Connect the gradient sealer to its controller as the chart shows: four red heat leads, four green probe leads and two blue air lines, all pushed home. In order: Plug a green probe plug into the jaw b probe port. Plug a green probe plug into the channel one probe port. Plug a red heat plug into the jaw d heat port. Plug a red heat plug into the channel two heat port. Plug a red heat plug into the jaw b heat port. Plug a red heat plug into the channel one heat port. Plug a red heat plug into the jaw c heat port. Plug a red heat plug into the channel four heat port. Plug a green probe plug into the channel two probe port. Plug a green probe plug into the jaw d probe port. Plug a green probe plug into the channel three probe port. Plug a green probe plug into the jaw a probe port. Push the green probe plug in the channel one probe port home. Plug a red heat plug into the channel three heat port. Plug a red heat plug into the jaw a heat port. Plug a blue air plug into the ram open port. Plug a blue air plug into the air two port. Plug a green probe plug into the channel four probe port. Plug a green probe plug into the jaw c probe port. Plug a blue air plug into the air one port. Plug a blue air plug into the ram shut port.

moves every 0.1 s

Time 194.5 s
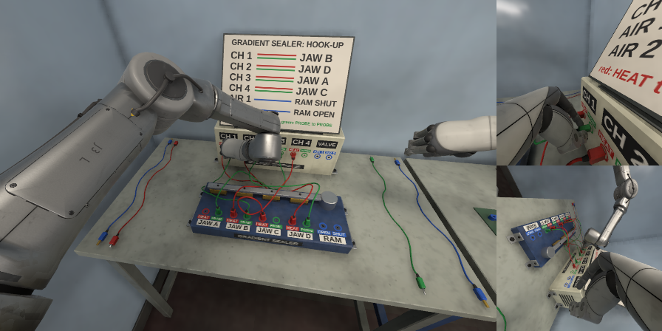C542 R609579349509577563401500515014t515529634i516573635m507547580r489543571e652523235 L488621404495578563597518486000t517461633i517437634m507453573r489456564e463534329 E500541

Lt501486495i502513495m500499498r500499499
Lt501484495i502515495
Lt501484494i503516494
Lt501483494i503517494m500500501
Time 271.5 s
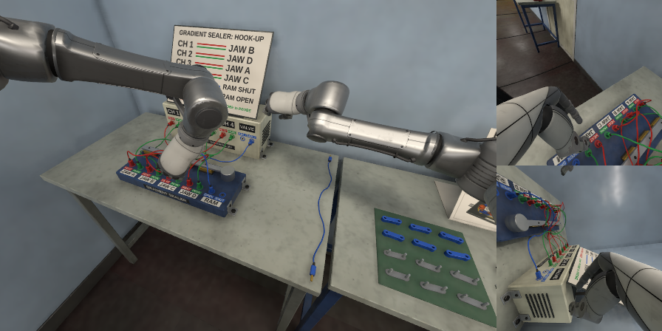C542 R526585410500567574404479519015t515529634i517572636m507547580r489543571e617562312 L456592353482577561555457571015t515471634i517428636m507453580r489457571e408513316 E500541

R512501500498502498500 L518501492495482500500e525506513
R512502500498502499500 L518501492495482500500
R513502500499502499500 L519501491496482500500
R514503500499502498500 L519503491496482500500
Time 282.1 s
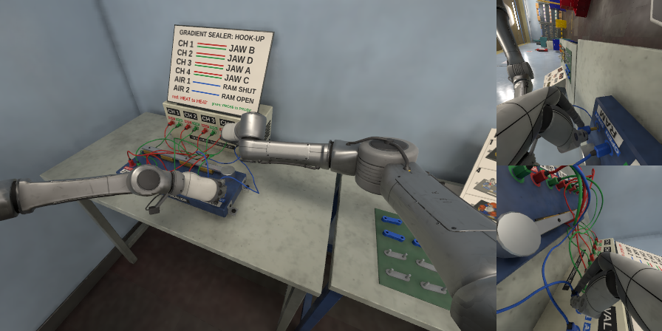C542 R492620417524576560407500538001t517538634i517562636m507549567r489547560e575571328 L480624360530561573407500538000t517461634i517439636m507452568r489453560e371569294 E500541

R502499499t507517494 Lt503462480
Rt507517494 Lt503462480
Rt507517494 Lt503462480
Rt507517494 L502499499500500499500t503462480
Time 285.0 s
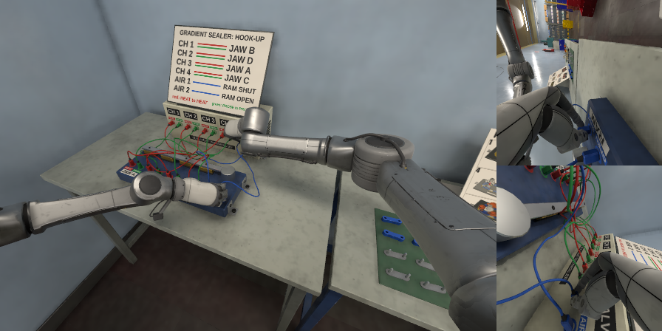C542 R495620423524577559408500538000t517539633i518561635m507549567r489547560e573570329 L480629360534560572408507538000t517461633i517440636m507452568r489453560e371582289 E500541

R502499497t505537481 Lt505462480
Rt505537481 Lt505462480
Rt505537481 Lt505462480
Rt505537481 Lt505462480
Rt503527489i505472486 Lt503472488i506529485
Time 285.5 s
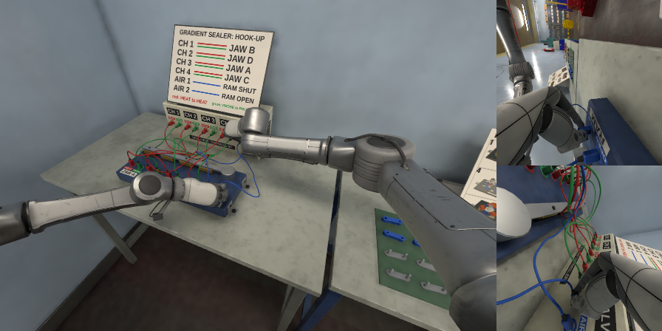C542 R495620423525577559408500538000t517539633i518561635m507549567r489547560e573570328 L481629360534560572408507538000t517462634i517440636m507452568r489453560e371581289 E500541

R502499499t500508498i501491497 L501500499t501491497i502509497
R502499501t500499500i500501500 L501501499t500501500i500499500
hold
Ri500501500 Li499500500
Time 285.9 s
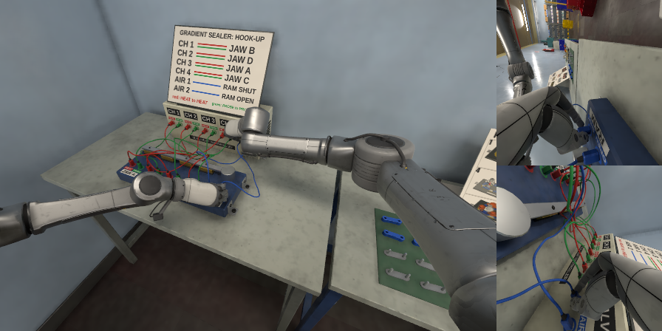C542 R495620424525577559408500538004t516536633i518563636m507549567r489547560e573570329 L480630360534560572408507538003t516464634i517437636m507452568r489453560e371582289 E500541

Rt500500499 L501501500t500500499i500500499
Rt500497499i500502499 Lt500502499i500497499
Rt499493500i499508499m500500502r500498504 Lt499506500i499492499m500500502r500501503
R501498498t498491501i498511499m500498507r500499505 L501498498t499509501i499488500m500501508r501503507
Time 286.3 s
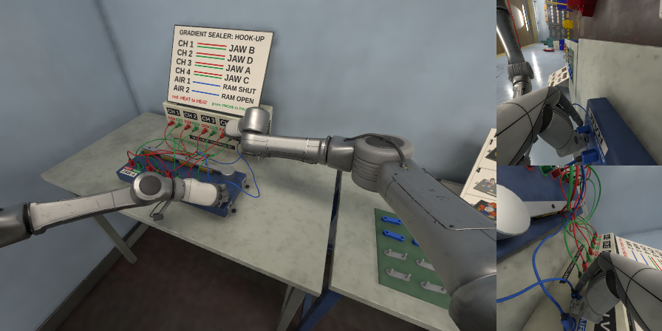C542 R495620424525577559408500538010t516532633i517568635m507549568r489546562e573570328 L480630360534560572408507538009t516468633i517432635m507452569r489454562e371582289 E500541

R500495493t499495501i499507500m500499505r500499506 L500493496t499506501i499493500m500500506r501503507
R498490488m499499507r500499506e504494500 L499486494t500502500m500500503r500501506
R497485481t500501501i500499501m499501504e508492500 L497478493500499500500t500499500i500501500m500502504r500500504
R498478476500501501500m500501504r500498504e510491501 L494471493m500502505r500500503
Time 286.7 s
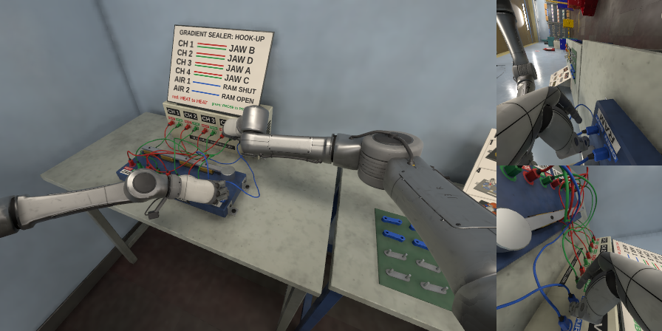C542 R494617419525577559408500538016t515528634i516573635m507547575r489545569e576568328 L479625358534560573407507537015t515471634i516427635m507453575r489456569e369577288 E500541

R501471472499504503500m500500502 L490464494500498499500
R506465470498506504500m500500502 L487460497499496497500
R511463470498508505500m500500502 L485461501498494496500m500499502
R515463472497510507500m500500502 L484464504498493495500
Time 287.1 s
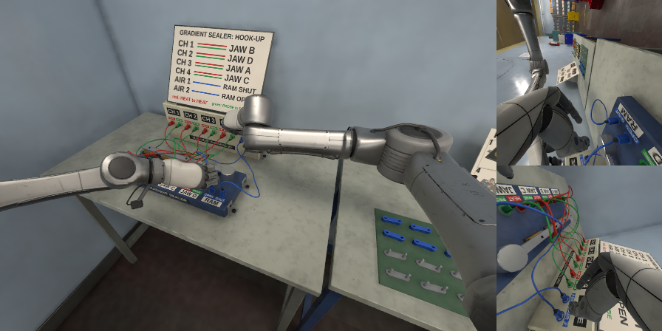C542 R496603407525579556411495546015t515529634i516572636m507548578r489543571e585563328 L473609357532560574406511531014t515471634i516427635m507454579r489457571e363564285 E500541

R517468475496511509500 L485470506498492494500
R517473477496513509500m500499501 L485477506498491493500
R514480479496514509500e513496496 L486483506498490493500
R511486480497514510500m500500501 L487488504497490494500
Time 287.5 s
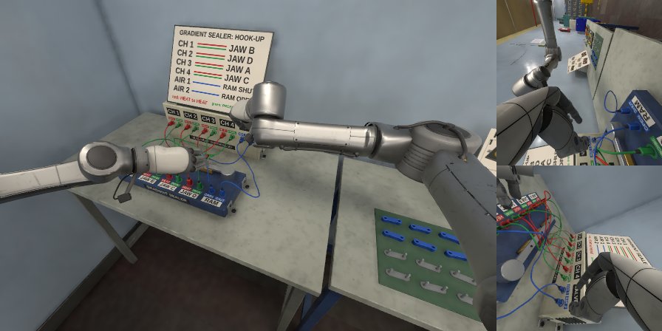C542 R503591396522586547424485563014t515529635i516572636m507547580r489543571e593561326 L465597361527560575404523516014t515471634i516427635m507454580r489457571e359559279 E500541

R509491477498514510500 L487489503496489495500
R509493474499514510500 L484490502495489495500
R509494468500514510500 L480489501494490495500
R509495462500513509500 L477489500494490496500
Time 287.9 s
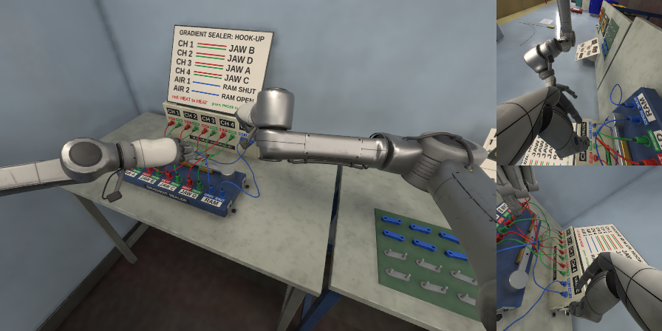C542 R506588383517589542442475577014t515529635i516572636m507547580r489543571e597565323 L456593362520565574405531498014t515471634i516427635m507454580r489457571e357552274 E500541

R508496456500513509500e507512495 L474489500495490496500
R508497453500512509500 L472489501495490496500
R507499455499510507500 L473491500495492497500
R506499460499509505500 L476492500497494498500
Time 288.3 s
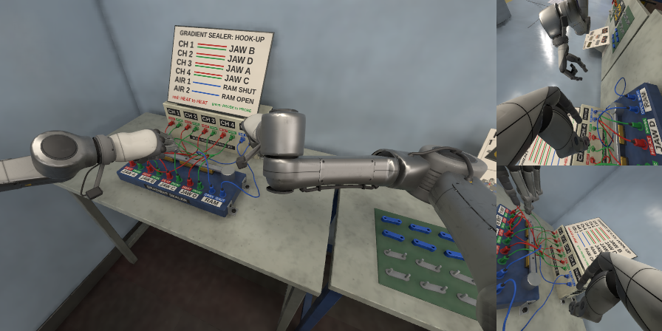C542 R509587364512591540458468585014t515529635i516572636m507547580r489543571e600572321 L444590362514569571408535484014t515471634i516427635m507454580r489457571e354546266 E500541

R505500466499507503500 L480494500498495498500
R503501473499505502500 L485495500498496498500
R502501485e498501501 L492497499
R502500494
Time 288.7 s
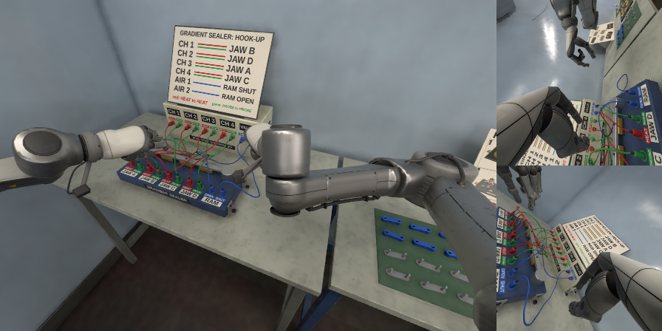C542 R510588355511591539464467587014t515529635i516572636m507547580r489543571e598575321 L438588363512571569409537479014t515471634i516427635m507454580r489457571e352546261 E500541

hold
R501499499500500500500
hold
hold
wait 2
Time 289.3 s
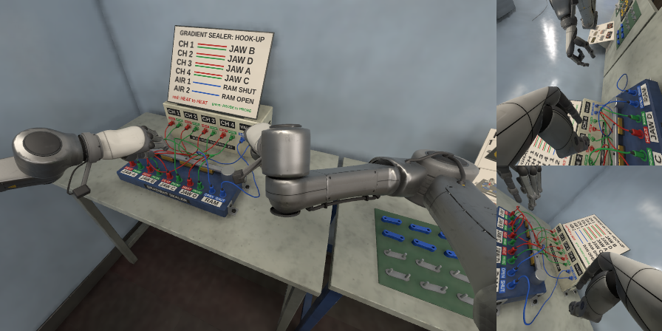C542 R510588355511591539464467587014t515529635i516572636m507547580r489543571e598574321 L438588363512571570409537479014t515471634i516427635m507454580r489457571e352546261 E500541

L502498499
L503498499
hold
hold
